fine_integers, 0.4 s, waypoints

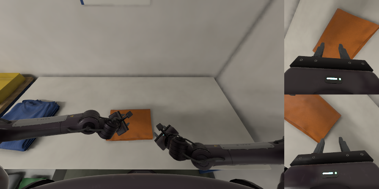R 371 -100 903, 64 20 -75, 62 -71 33, 48. L 429 101 922, 58 -18 -79, -75 -50 -44, 48. Base. Head 0 50. Camera 132 0 1513, 64 0 -77, 0 -100 0
37075,-9995,90308,26223,11537,10867,4790,42919,10115,92171,-24166,14763,-9387,4786,0,0,0,-12,8714

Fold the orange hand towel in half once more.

36749,-8973,89896,28831,7043,10506,4790,45740,8208,92875,-26071,11724,-8327,4786,3,-6,-3,-18,8714
